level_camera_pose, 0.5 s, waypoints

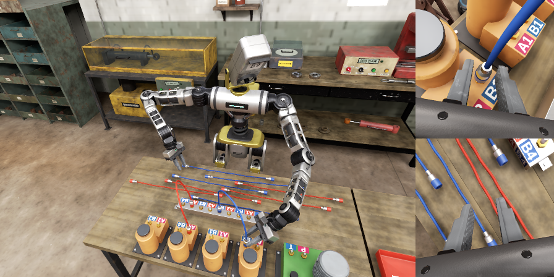R -190 879 895, 32 92 -23, -58 0 -82, 29. L 114 925 497, -73 67 -13, -19 -1 98, 29. Base. Camera 1838, -3 62 79, 100 6 0
R453720474532592477442500418029 L529731374427567487481499598029 B500500500

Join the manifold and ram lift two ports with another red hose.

R449722475525595483445500417029 L536728382435575491486500599029
